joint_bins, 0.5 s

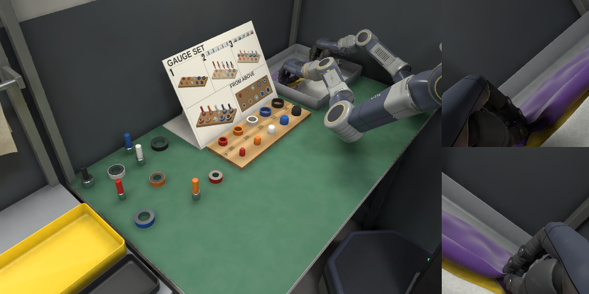R joints -16 30 42 77 16 -47 -38, 662 -263 887, 42 5 -90, 91 2 42, 0, tips 16 39 123, 22 51 126, 6 49 126, -13 47 121, -28 49 109. L joints -5 46 -57 56 -17 -41 65, 668 -87 873, 45 -10 -89, -87 19 -46, 0, tips 16 -41 124, 21 -54 126, 5 -51 125, -12 -47 122, -28 -49 109. Torso joints 604. Base. Camera 11 1033 1602, 51 -56 -65, -74 -67 0

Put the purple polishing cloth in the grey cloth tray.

128 128 128 128 128 128 128 0 128 128 128 128 128 128 128 128 128 128 128 128 128 128 128 132 128 128 146 149 110 109 0 128 128 128 128 128 128 128 128 128 128 128 128 128 128 128 128 128 128 128
